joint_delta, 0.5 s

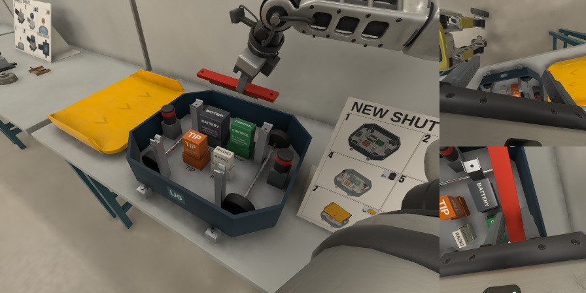R joints 109 72 -102 109 -102 74 14, 492 -359 230, 45 -6 -89, 35 -90 24, 30. L joints 124 37 -86 97 -59 110 156, 381 150 405, 0 0 -100, 100 0 0, 110. Torso joints 461. Base. Head -32 45. Camera 109 -43 487, 60 -37 -71, -53 -85 0

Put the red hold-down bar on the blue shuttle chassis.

R463539511520608443454484 L500501500500500500500500 B500500500 E501500
